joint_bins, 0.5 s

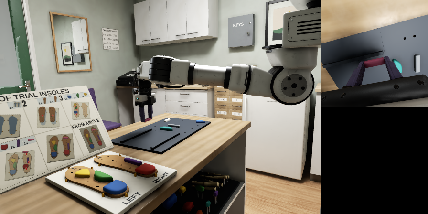R joints -27 99 96 71 80 87 -46, 860 -92 81, 0 0 -100, 5 -100 0, 51. Torso joints 604. Base. Camera 137 709 327, 61 -77 -18, -79 -61 -5

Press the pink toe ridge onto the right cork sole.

72 131 121 166 129 130 147 90 128 128 128 128
